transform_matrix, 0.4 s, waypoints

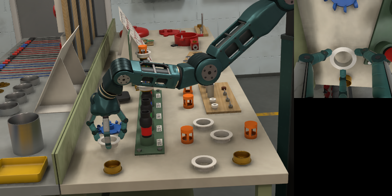R 625 -226 46, 0 0 -100, -48 88 0, 68, tips 0 -42 153, 37 22 153, -37 21 152. Base. Camera 1244 934 668, -52 -78 -35, -81 58 -7
matrix: -0.879 -0.476 0.004 0.625 -0.476 0.879 -0.001 -0.226 -0.004 -0.003 -1.000 0.046; gripper: 0.068; thumb: 0.000 -0.042 0.153; index: 0.037 0.022 0.153; middle: -0.037 0.021 0.152
base: 0.000 0.000 0.000

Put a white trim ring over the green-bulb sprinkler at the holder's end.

matrix: -0.880 -0.476 0.000 0.586 -0.476 0.880 0.001 -0.245 -0.001 0.001 -1.000 0.063; gripper: 0.053; thumb: 0.000 -0.037 0.152; index: 0.031 0.018 0.152; middle: -0.030 0.018 0.151
